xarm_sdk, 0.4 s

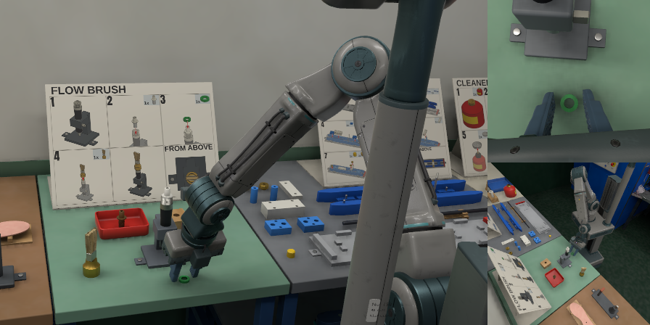R 404 346 18, 38 15 -91, 37 -93 0, 34. Base. Camera -717 408 730, 91 -13 -38, -11 -99 8
arm.set_servo_cartesian([404.4, 345.8, 17.7, 179.8, -23.9, 22.0])
arm.set_gripper_position(260)
base.move(0.0, 0.0, 0.0)

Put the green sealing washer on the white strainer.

arm.set_servo_cartesian([405.3, 345.7, 17.5, 179.8, -23.9, 22.0])
arm.set_gripper_position(121)
